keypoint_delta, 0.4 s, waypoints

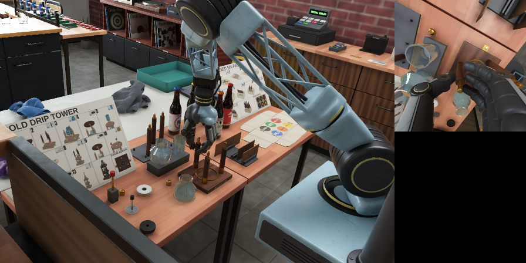R 69 650 1135, 0 100 -1, 95 0 -31, 19, tips 0 -22 176, 30 15 176, 0 21 179, -30 15 176. Base. Camera 772, 5 46 89, 99 -10 0

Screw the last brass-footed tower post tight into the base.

R500500500495500468506500533t500496500i500508501m500504499r500508501 B500500500
